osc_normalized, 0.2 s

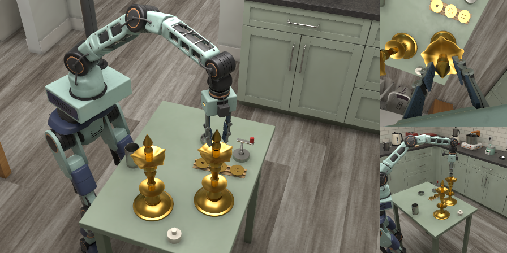R 649 52 1114, 0 1 -100, 50 87 0, 45. Base. Camera 1345 -840 2132, -51 56 -65, 74 67 -1

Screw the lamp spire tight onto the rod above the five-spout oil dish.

[0.003, -0.003, 0.000, 0.000, 0.001, 0.011, 0.93, 0.000, 0.000, 0.000]
